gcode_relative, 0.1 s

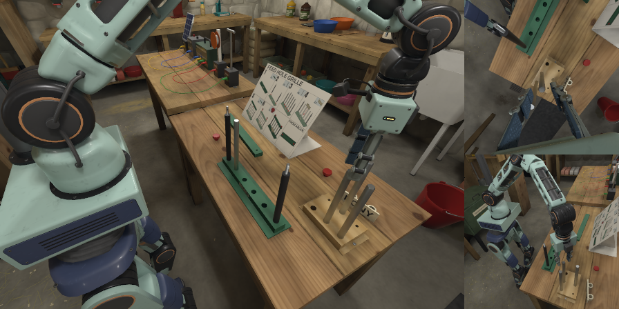R 553 -240 272, 0 0 -100, 74 67 0, 45. Base. Camera 124 -415 621, 37 66 -65, 86 -50 -1

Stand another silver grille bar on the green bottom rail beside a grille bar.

G91 G1 X0.1 Y0.1 Z-11.9
